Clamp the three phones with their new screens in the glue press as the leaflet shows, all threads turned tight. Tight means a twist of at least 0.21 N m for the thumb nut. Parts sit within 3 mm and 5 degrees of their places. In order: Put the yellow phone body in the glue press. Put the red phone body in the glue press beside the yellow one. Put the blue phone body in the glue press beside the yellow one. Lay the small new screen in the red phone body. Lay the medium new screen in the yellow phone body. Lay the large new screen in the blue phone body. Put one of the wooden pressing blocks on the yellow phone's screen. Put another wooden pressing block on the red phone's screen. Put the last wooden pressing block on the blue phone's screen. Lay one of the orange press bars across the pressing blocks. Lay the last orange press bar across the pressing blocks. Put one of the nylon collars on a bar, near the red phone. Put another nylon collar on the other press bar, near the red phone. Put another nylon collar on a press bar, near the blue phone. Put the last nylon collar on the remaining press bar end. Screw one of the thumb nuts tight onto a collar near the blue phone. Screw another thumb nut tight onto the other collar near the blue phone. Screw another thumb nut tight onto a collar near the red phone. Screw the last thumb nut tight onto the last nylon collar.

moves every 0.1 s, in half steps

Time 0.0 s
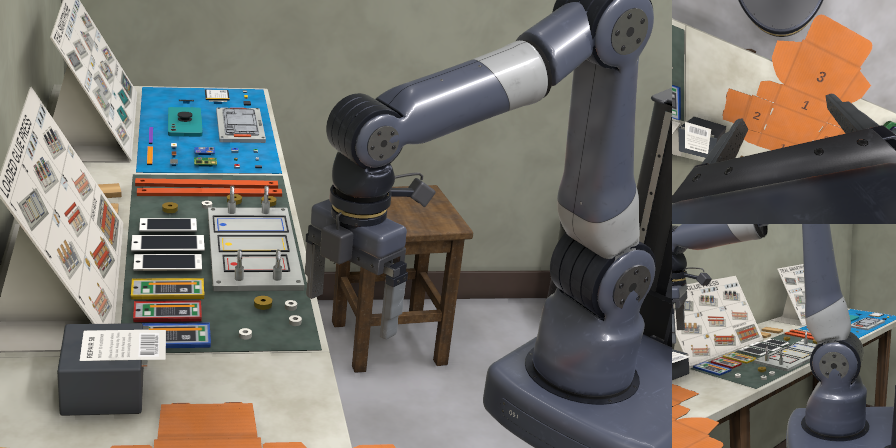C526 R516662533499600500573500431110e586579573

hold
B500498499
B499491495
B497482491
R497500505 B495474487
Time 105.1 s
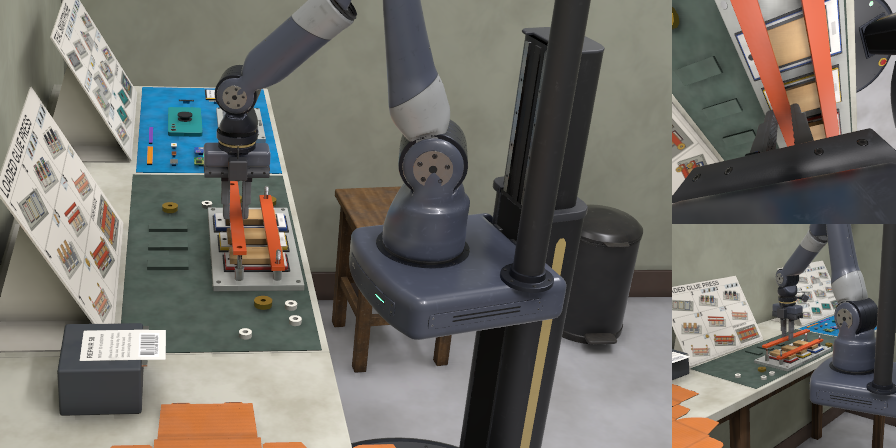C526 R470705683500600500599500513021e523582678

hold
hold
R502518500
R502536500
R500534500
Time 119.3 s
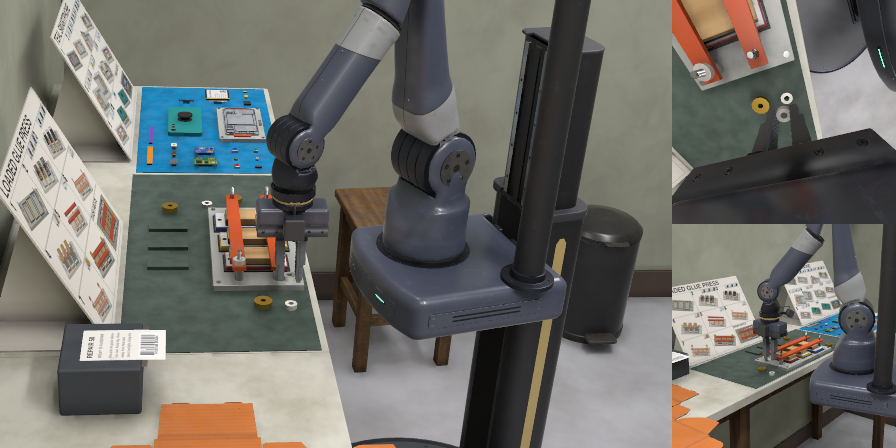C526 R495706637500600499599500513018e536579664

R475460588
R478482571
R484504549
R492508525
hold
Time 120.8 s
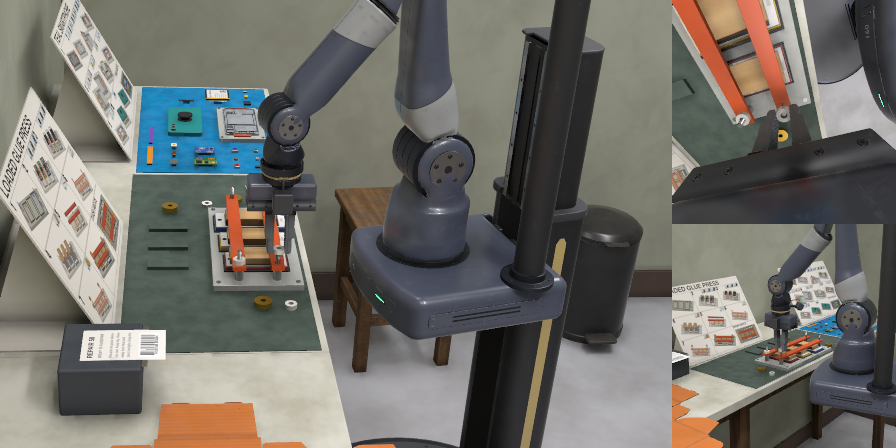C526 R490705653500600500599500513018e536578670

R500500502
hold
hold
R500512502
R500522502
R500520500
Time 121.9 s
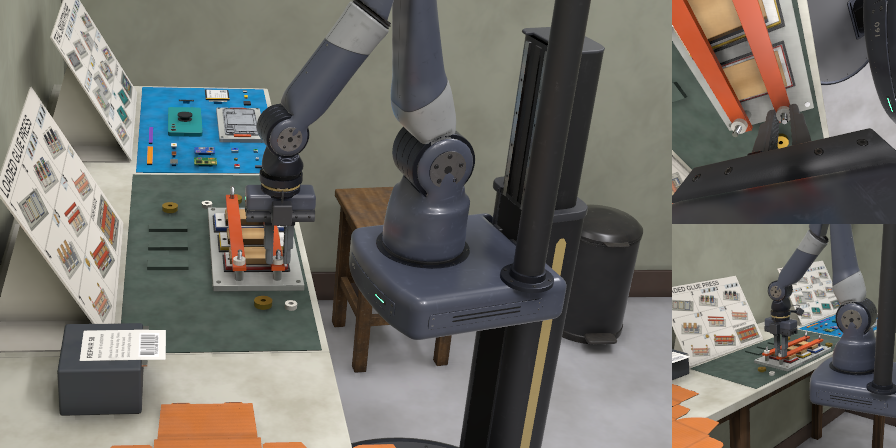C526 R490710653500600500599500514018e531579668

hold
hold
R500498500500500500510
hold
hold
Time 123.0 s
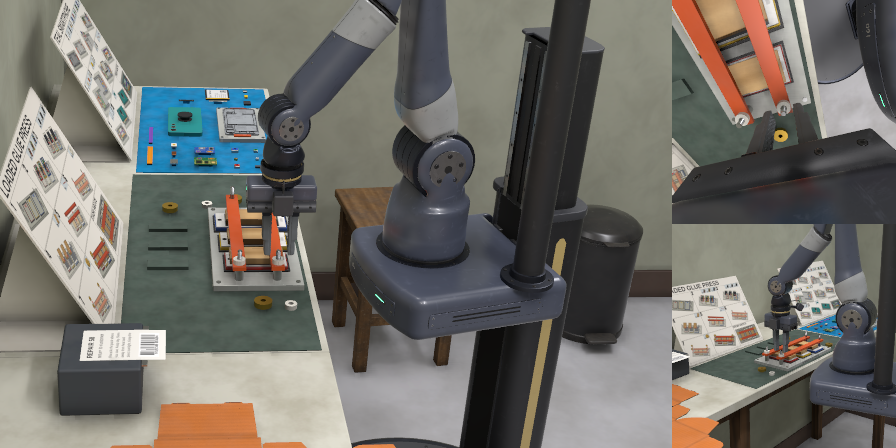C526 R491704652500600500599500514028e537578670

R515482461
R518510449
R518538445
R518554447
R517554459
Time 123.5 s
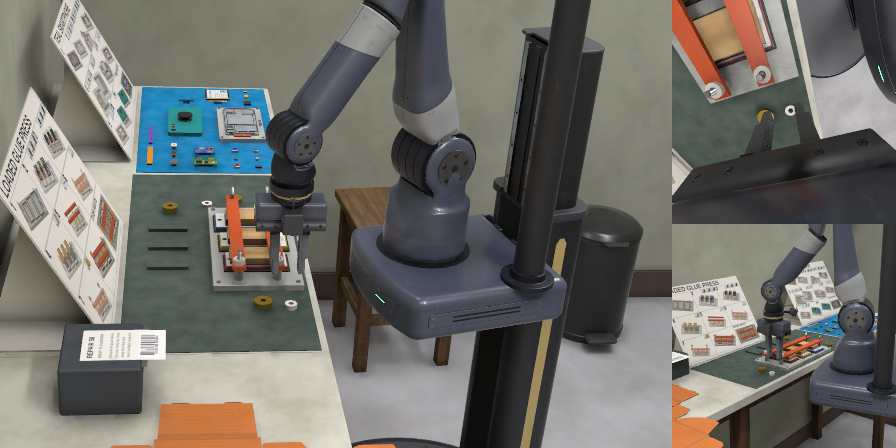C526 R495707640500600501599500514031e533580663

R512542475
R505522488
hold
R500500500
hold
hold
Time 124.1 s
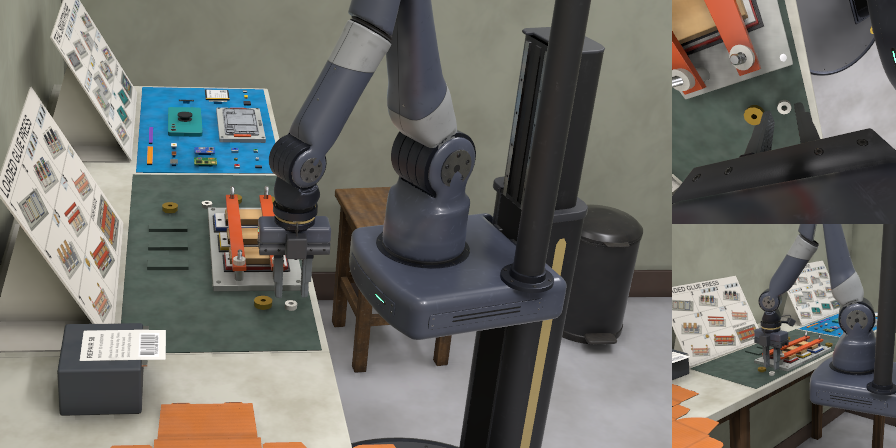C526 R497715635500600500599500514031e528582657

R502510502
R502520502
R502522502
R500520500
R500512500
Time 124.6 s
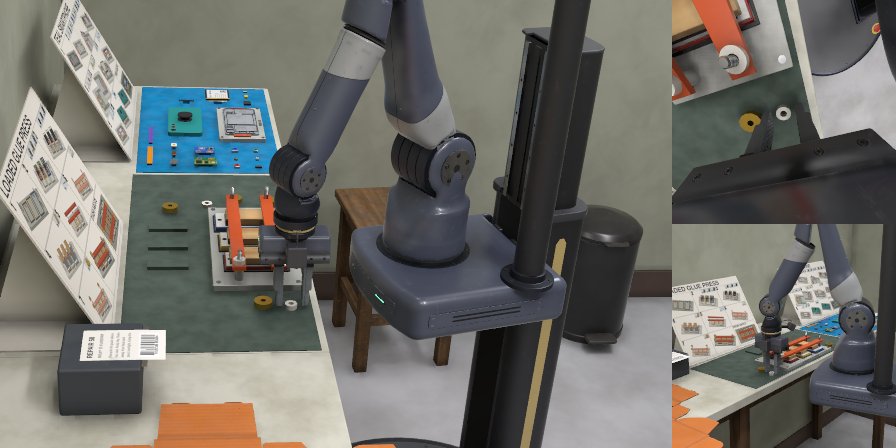C526 R497720635500600500599500513031e524584655

hold
R500500502
R500500502500500500479
hold
hold
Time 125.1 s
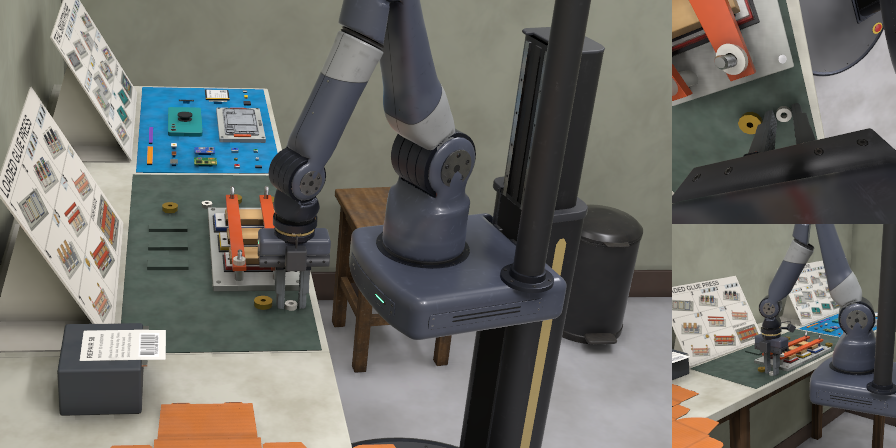C526 R497720635500600500599500513020e523584654

hold
hold
hold
R500484502
R500466502
R499444510
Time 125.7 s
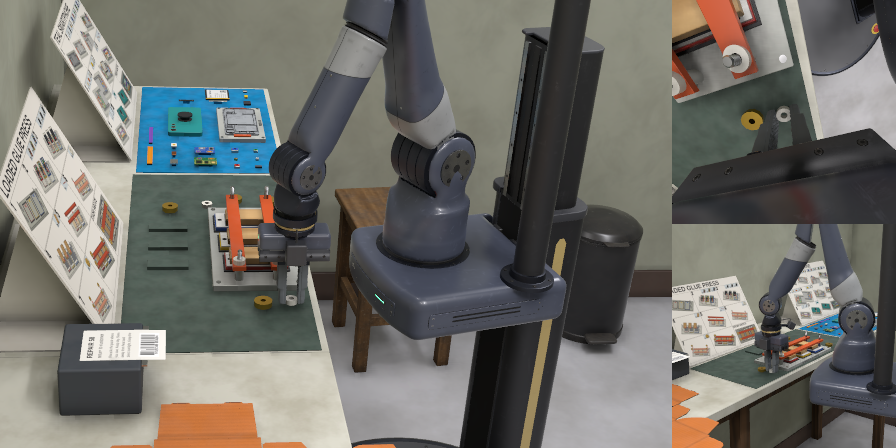C526 R497717635500600500599500514019e527583656

R496430522
R492432546
R487440569
R483458585500500500500
R483474593
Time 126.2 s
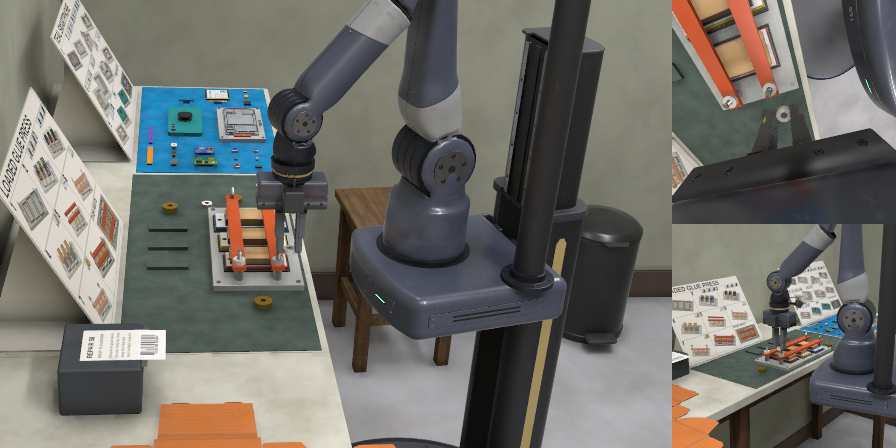C526 R494700649500600499599500514019e543577671

R482484599
R482490601
R482496599
R480500599
R480502601
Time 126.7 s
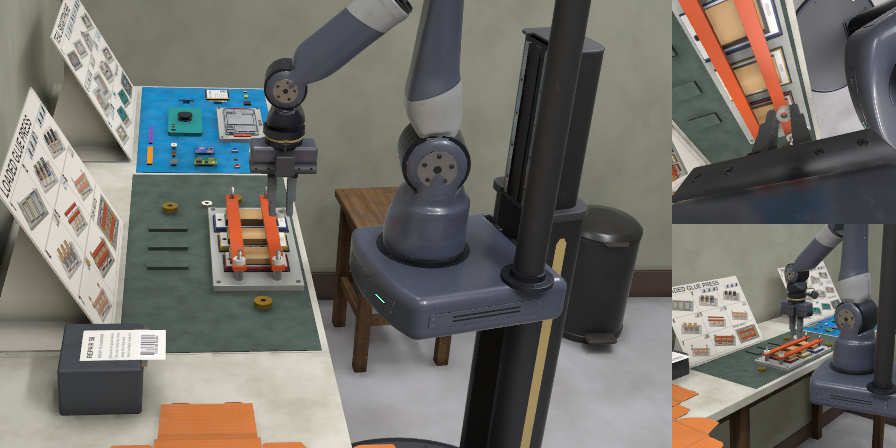C526 R490698673500600499599500514019e546577676

R480504601500500500500
R480506599
R480508599
R480510601
R480512599
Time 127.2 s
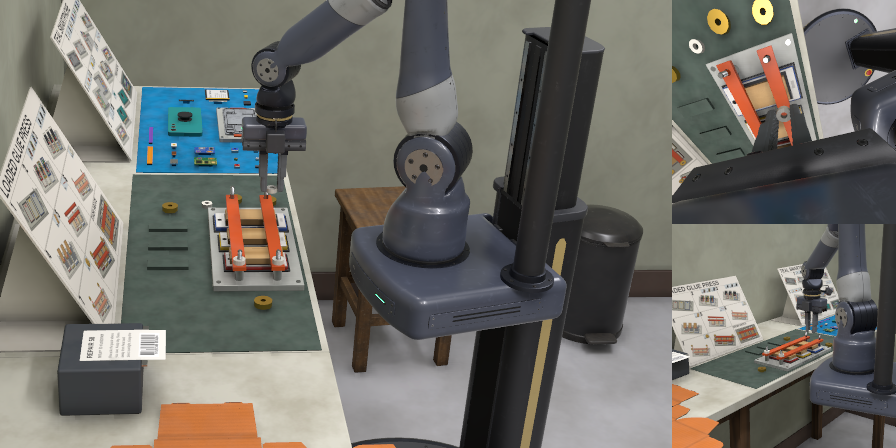C526 R485699700500600499599500513019e537578683

R486514579
R489516559
R493512534
hold
hold
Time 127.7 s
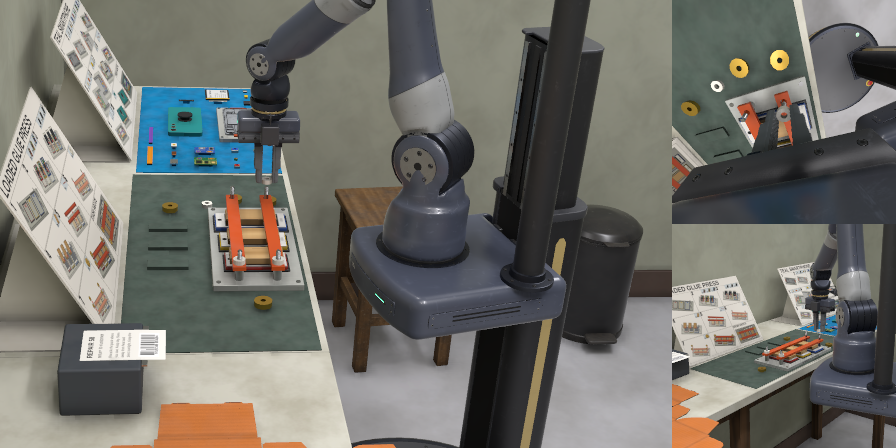C526 R481702717500600500599500514019e530580689

hold
hold
hold
R500500498
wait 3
R500506502
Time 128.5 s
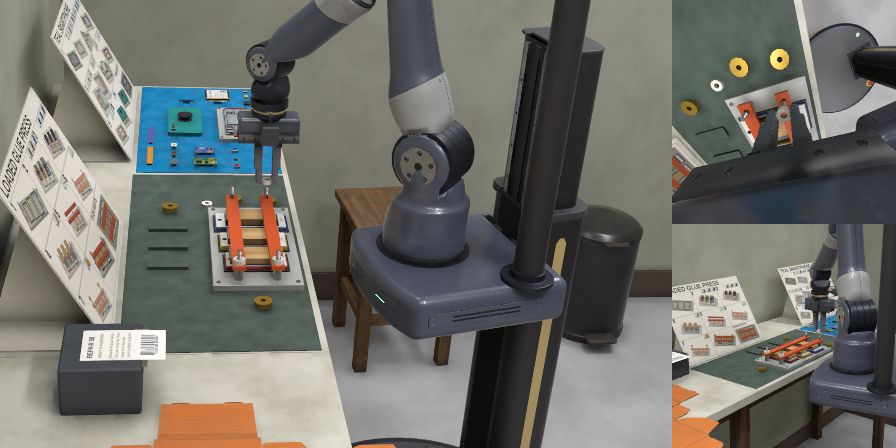C526 R481702716500600500599500514019e530580689

R500510504
R500510504
R502508502
R502508500
R500508500
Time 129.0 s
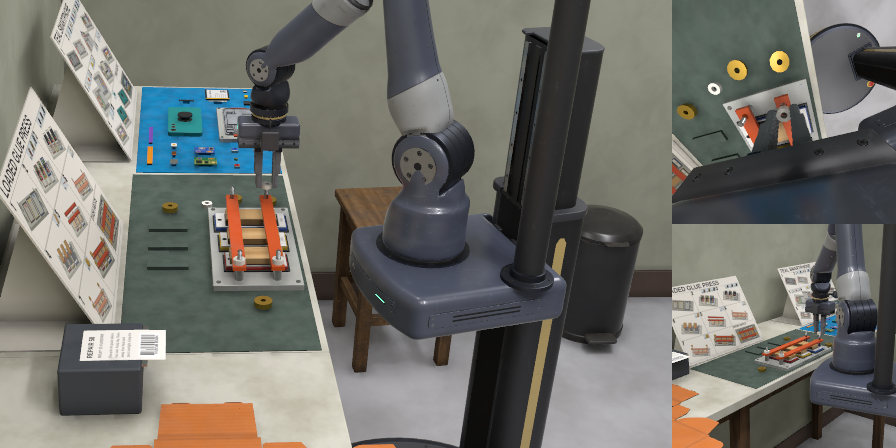C526 R481705717500600500599500514019e528581690

hold
R500502500
hold
hold
R500512500
R502522500
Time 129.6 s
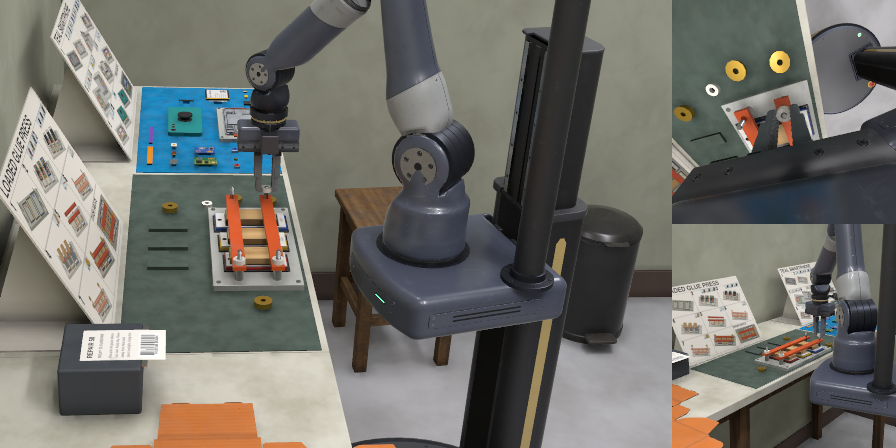C526 R481707717500600500599500514019e527582691

R500522500
R500514500
R500508500
hold
R500502500
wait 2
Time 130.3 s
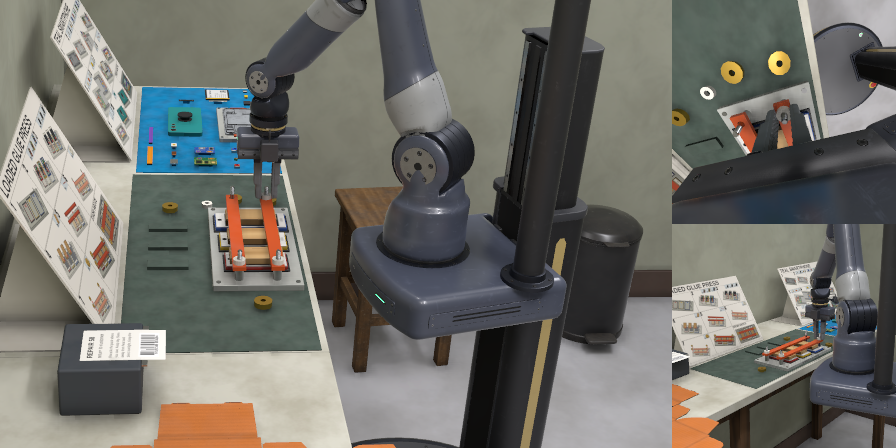C526 R481710717500600500599500514019e524583693

R500500500500500500510
hold
hold
hold
R502492500
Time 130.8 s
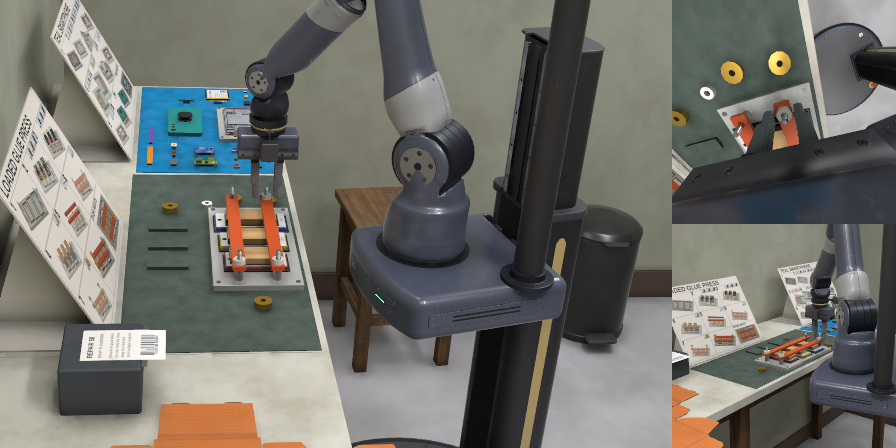C526 R481710717500600500599500514029e524583693

R502478500
R498472500
R494476502
R486480503500500500503
R477480506
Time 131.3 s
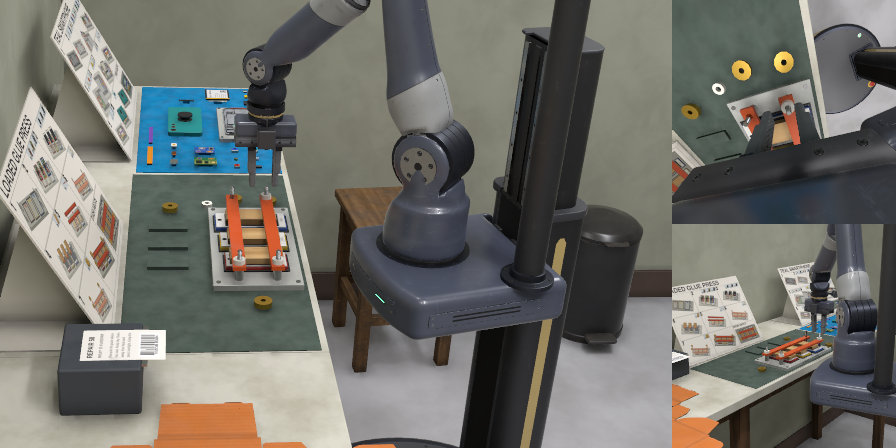C526 R479703717500600500599500514032e527581690

R467482509
R461486511
R457490513
R455496515
R455506515
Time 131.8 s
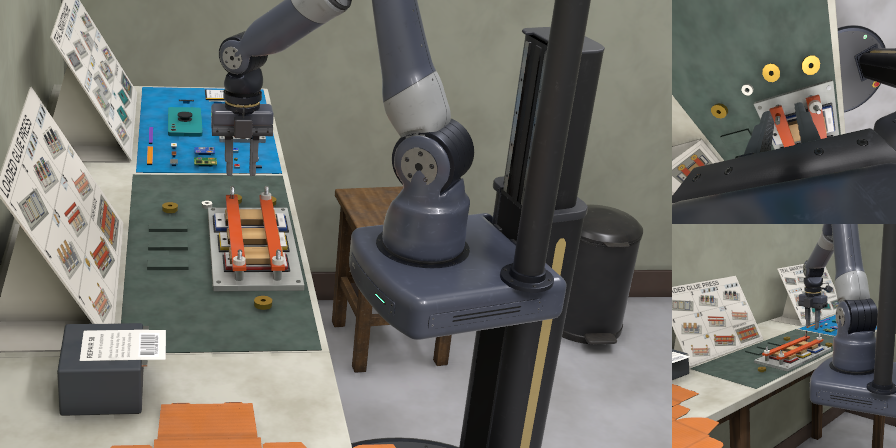C526 R468701721500600500599500514032e522583692

R455512513
R457520513
R459526511
R463534511
R465540509
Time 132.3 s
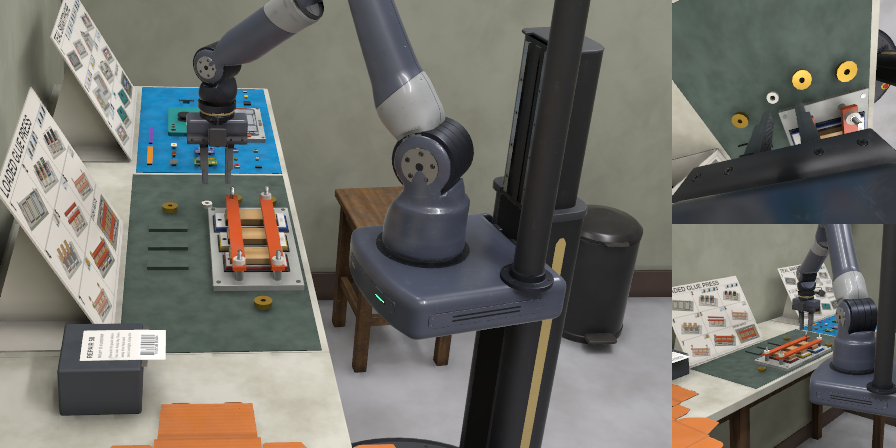C526 R456708724500600500599500514032e511590697

R471542508
R481536507
R490526503
hold
hold
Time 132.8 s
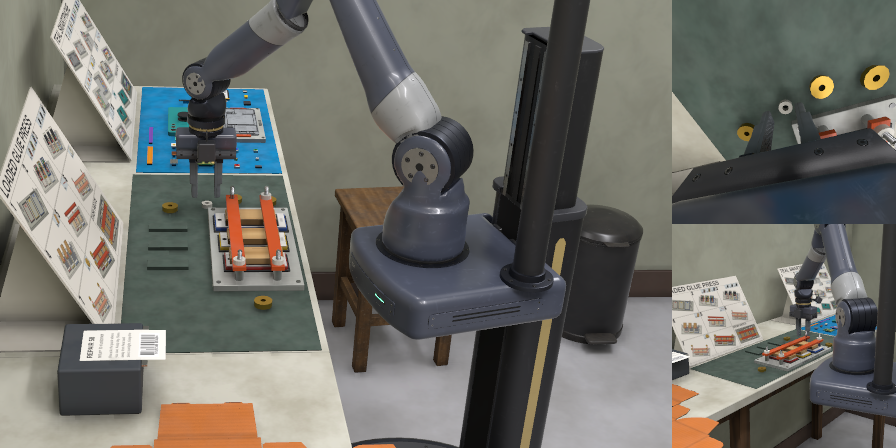C526 R452715725500600500599500514032e504595700

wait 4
R502498500
hold
hold
R502500500
hold
R502500500
R502510500
R502520500
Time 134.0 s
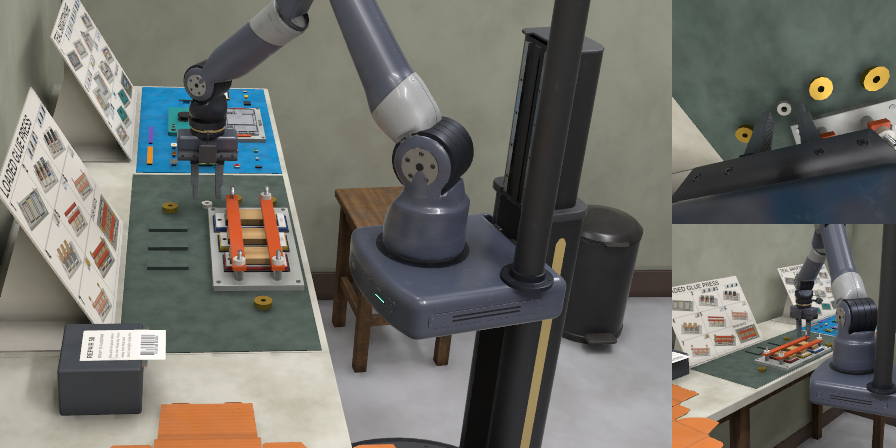C526 R453717725500600500599500514032e504595700

R502522500
R502520500
R502512500
hold
R500500498
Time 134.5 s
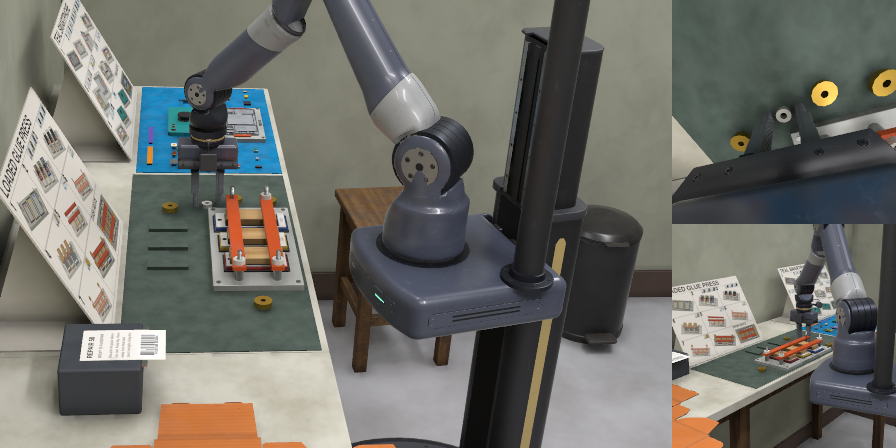C526 R453720725500600500599500514032e501597702

R500500498500500500478
hold
hold
hold
hold
hold
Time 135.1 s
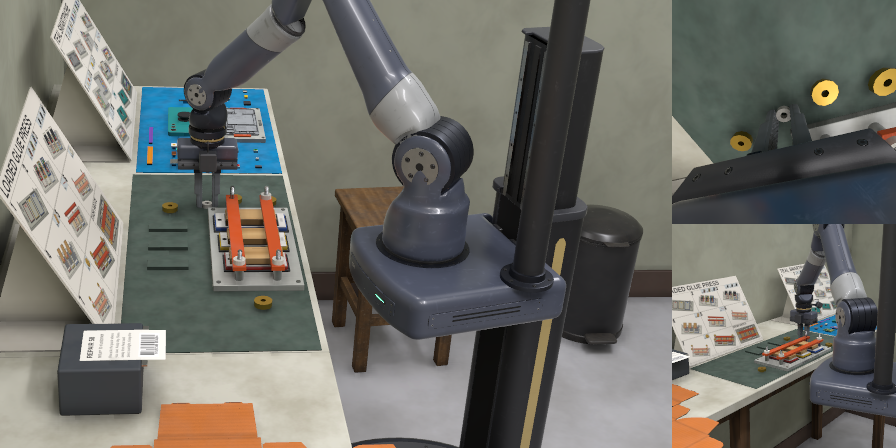C526 R453720725500600500599500514019e501597702

R502482500
R502464500
R508440495
R517424485
R534424471
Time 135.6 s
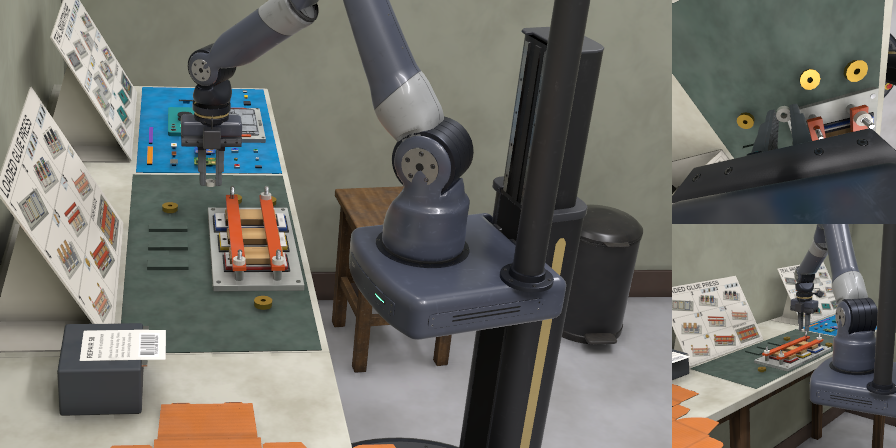C526 R455706723500600500599500514019e509591697

R549440458
R551470458
R543500465
R523508482
R506502494
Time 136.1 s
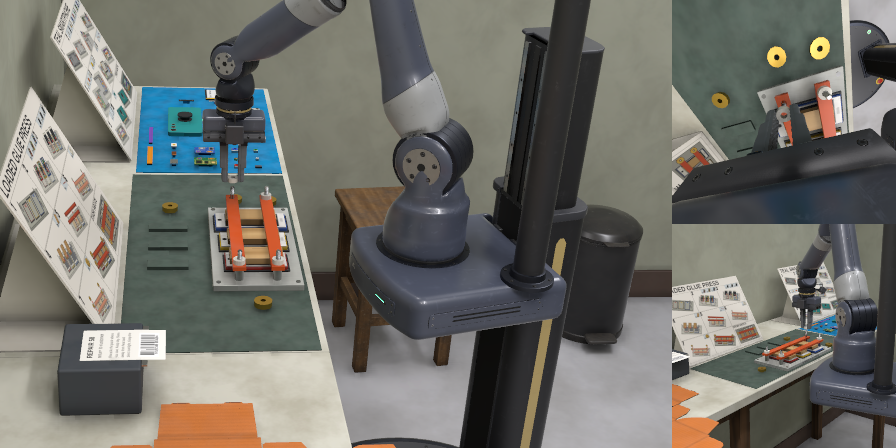C526 R466702715500600500599500514019e520584690

hold
R500500500
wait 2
R500506500
R500512498
R500512498
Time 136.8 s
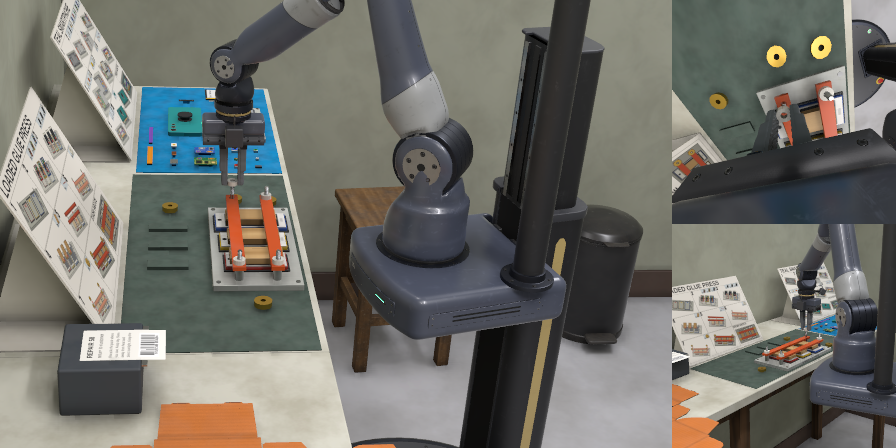C526 R466703714500600500599500514019e519584691

R500508500
R500508500
R502508500
hold
hold
R500500500
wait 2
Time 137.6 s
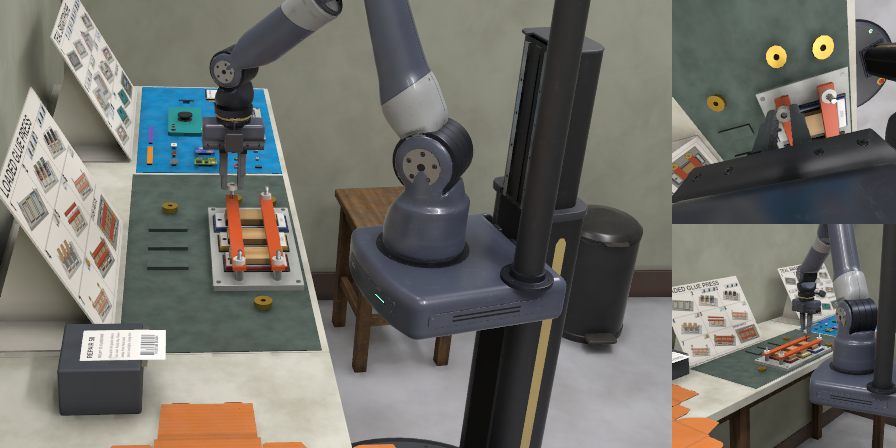C526 R466705715500600500599500514019e518585692

hold
R502512500
R502524500
R500522500
R500514500
R500508500
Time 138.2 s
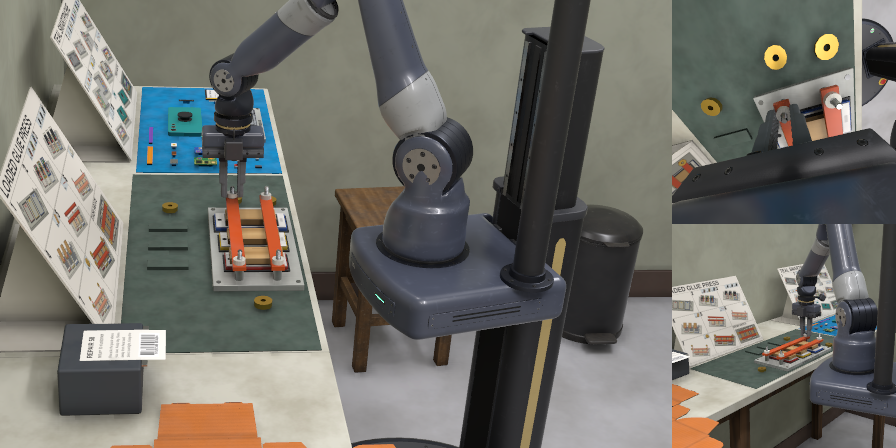C526 R466710715500600500599500514019e515587693

hold
R500500500
hold
hold
R500500500500500500510
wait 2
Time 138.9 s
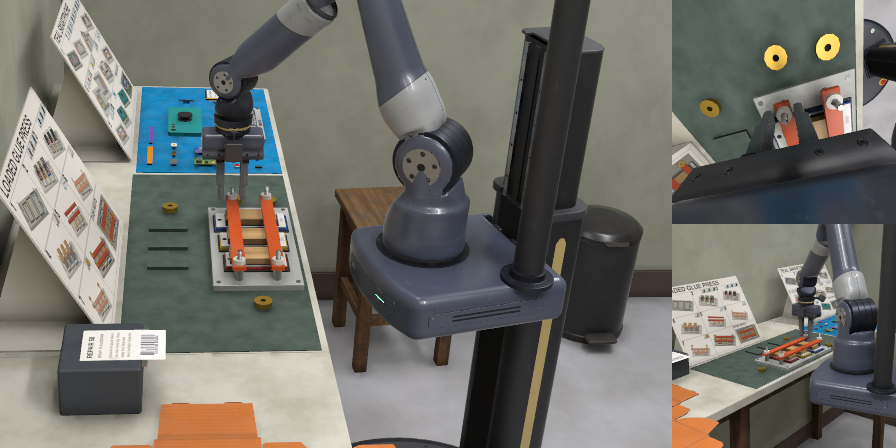C526 R465710715500600500599500514028e515587693

hold
R502492500
R502478500
R502464504500498500500
R501456514500492500500
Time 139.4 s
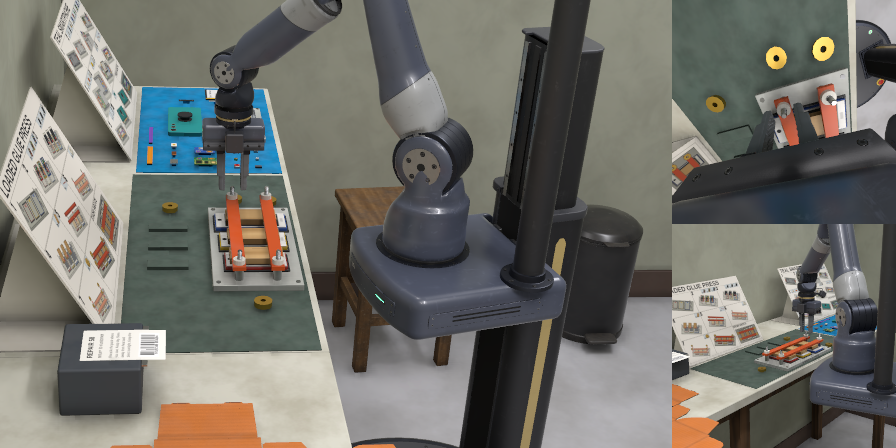C526 R466704715500600500599500515029e518585692

R500466528500486500514
R499490542500482500500
R498520548500478500500
R500544552500476500500
R501554544500480500500
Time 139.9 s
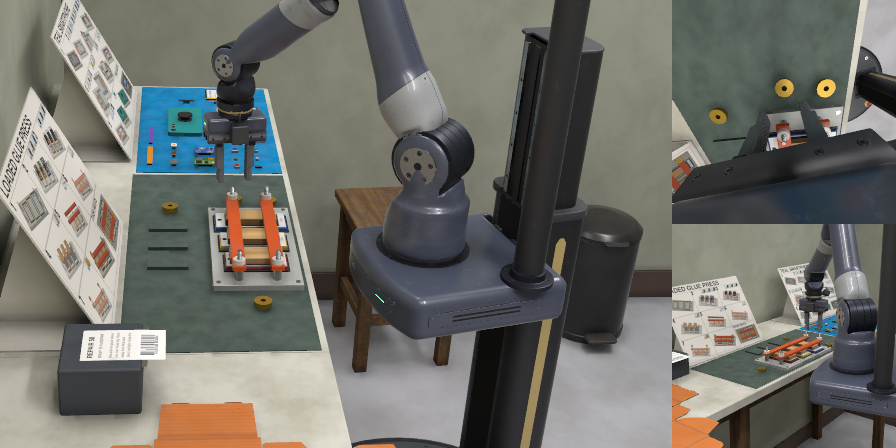C526 R465708727500600500594500533043e516587697

R499548532500484500500
R501534518500490500500
R501514508
hold
hold
R500498498
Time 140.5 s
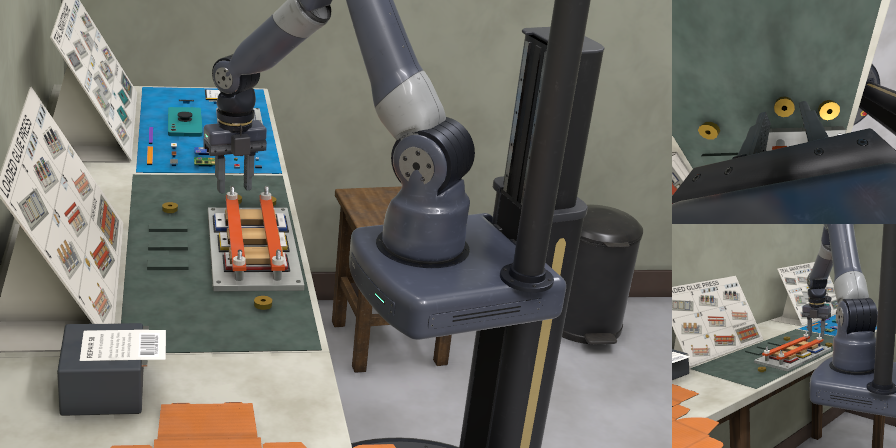C526 R465714731500600500592500539043e511591702

hold
hold
hold
R500498498
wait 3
R502502500500510500500
R502506502500518500500
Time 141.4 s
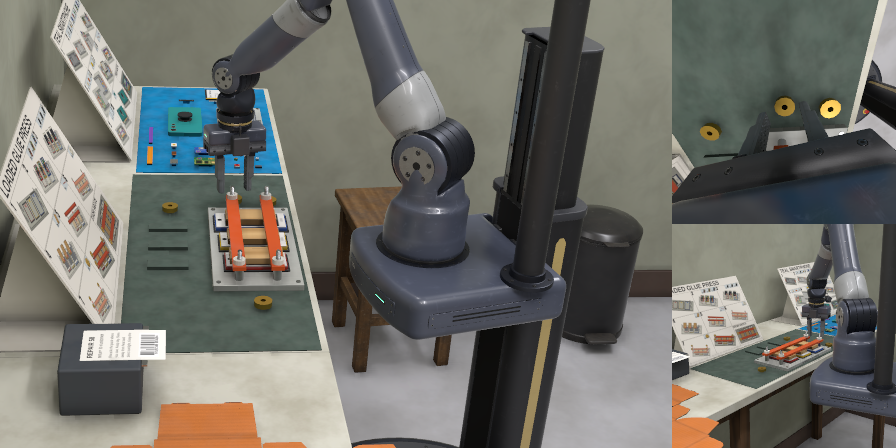C526 R465714731500600500594500534043e511591702

R502512502500522500500
R502516500502520500500
R502524498500512500500
R502526498
R500518500
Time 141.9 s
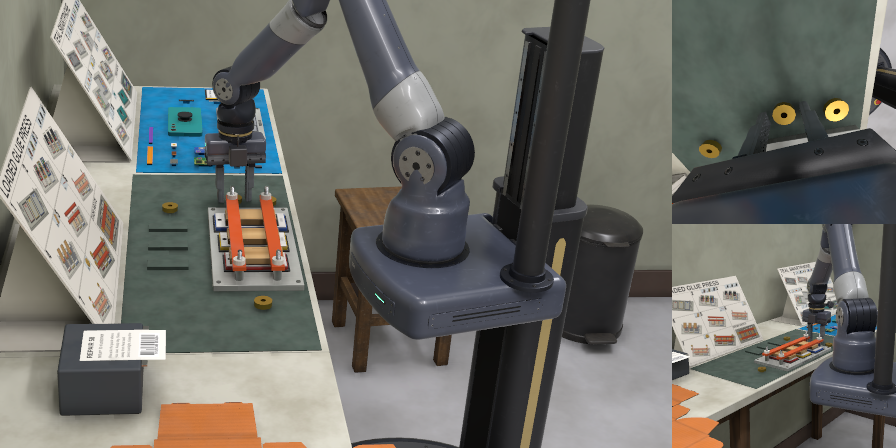C526 R465720731500600500597500523043e508594704

R500506500
R500502500
R502500500502500500474
hold
hold
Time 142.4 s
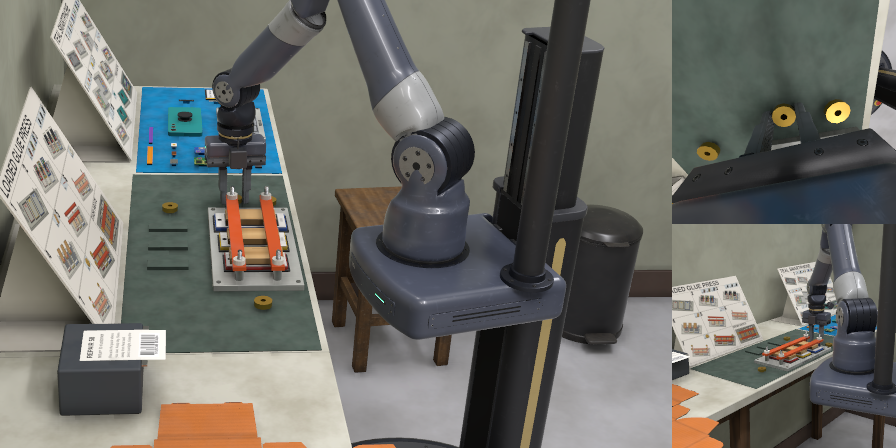C526 R466720731500600500597500523029e508594704

hold
hold
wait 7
R500484500
R502468500
R511454493500492500500
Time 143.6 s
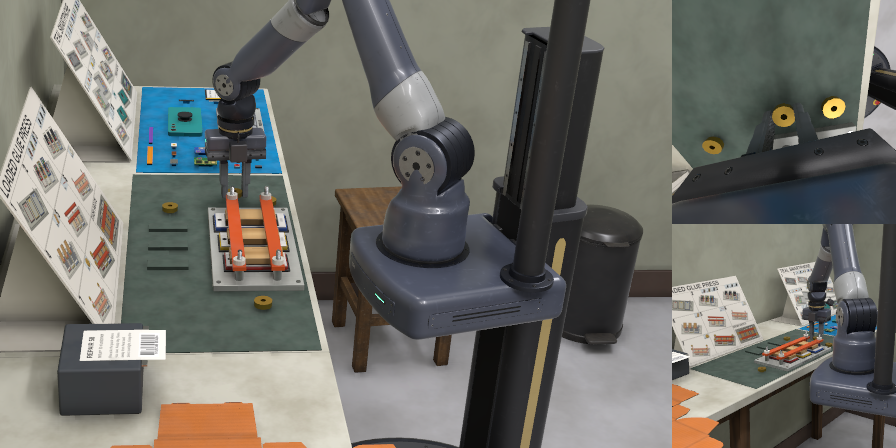C526 R466716731500600500597500524028e510592703

R519444483498480500500
R530440472498468500500
R539442465500458500500
R548448456500450500500
R550464454498448500500
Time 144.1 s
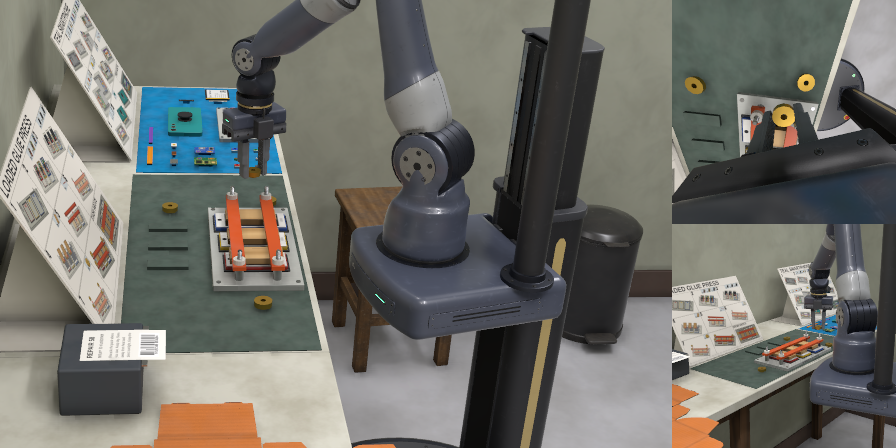C526 R475702723500600500584500554028e525583693

R541488461498454500500
R530508472500466500500
R517512487500482500500
R506504496
hold
hold
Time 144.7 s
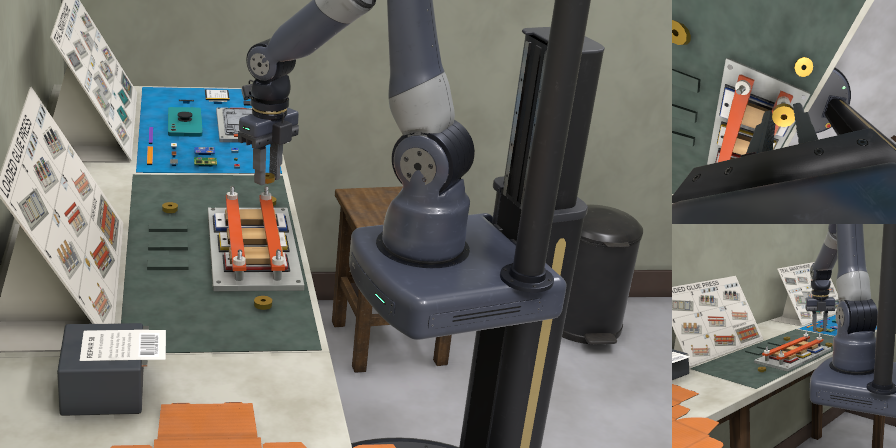C526 R482702717500600500567500574028e530580689

hold
R500506500
R500512500
R500512498
R500508498
R500508500
